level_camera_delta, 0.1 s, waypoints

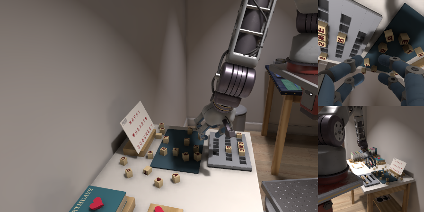R 147 383 650, -11 85 52, -98 1 -22, 26, tips 19 -21 146, 18 21 146, -18 20 146, -18 -20 146. Base. Camera 491, -2 40 92, 100 6 0

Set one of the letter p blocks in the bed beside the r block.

R432477475497455499499t500500500i500500500m500500500r500500499 B500500500
